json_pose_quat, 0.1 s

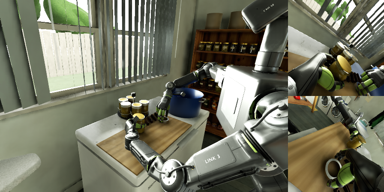R 348 -395 32, 1 0 -100, 35 94 1, 77, tips 15 2 125, 24 93 126, 6 93 125, -10 40 66, -22 39 60. L 484 -227 65, -39 -90 -21, -92 40 -1, 60, tips 16 -9 124, 21 -83 125, 4 -85 125, -12 -85 121, -28 -81 109. Base. Camera 309 562 527, 18 -92 -34, -98 -20 4
{"right": {"position": [0.348, -0.395, 0.032], "rotation": [0.003, 0.175, 0.984, 0.002], "gripper": 0.077, "thumb": [0.015, 0.002, 0.125], "index": [0.024, 0.093, 0.126], "middle": [0.006, 0.093, 0.125], "ring": [-0.010, 0.040, 0.066], "little": [-0.022, 0.039, 0.060]}, "left": {"position": [0.484, -0.227, 0.065], "rotation": [0.525, 0.423, -0.652, 0.347], "gripper": 0.060, "thumb": [0.016, -0.009, 0.124], "index": [0.021, -0.083, 0.125], "middle": [0.004, -0.085, 0.125], "ring": [-0.012, -0.085, 0.121], "little": [-0.028, -0.081, 0.109]}, "base": [0.000, 0.000, 0.000]}

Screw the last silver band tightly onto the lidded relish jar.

{"right": {"position": [0.349, -0.395, 0.024], "rotation": [0.003, 0.176, 0.984, 0.003], "gripper": 0.071, "thumb": [0.015, 0.004, 0.125], "index": [0.024, 0.089, 0.125], "middle": [0.006, 0.087, 0.125], "ring": [-0.010, 0.040, 0.067], "little": [-0.021, 0.039, 0.060]}, "left": {"position": [0.484, -0.227, 0.064], "rotation": [0.525, 0.424, -0.652, 0.346], "gripper": 0.045, "thumb": [0.016, -0.047, 0.116], "index": [0.020, -0.064, 0.122], "middle": [0.005, -0.073, 0.123], "ring": [-0.012, -0.079, 0.121], "little": [-0.028, -0.080, 0.109]}}
